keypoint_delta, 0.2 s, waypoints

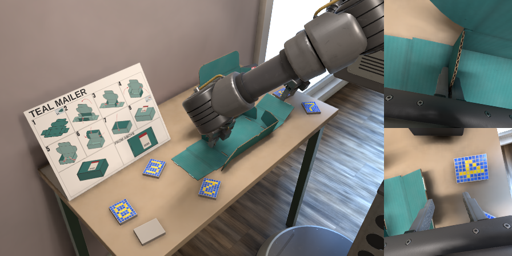R 395 820 1241, -23 94 25, 73 -1 68, 57. L 76 858 985, -19 96 22, 76 0 66, 3. Camera 875, 0 62 78, 100 0 0

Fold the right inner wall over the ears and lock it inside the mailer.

R497490493488495497505505491 L499507500507502501500502495
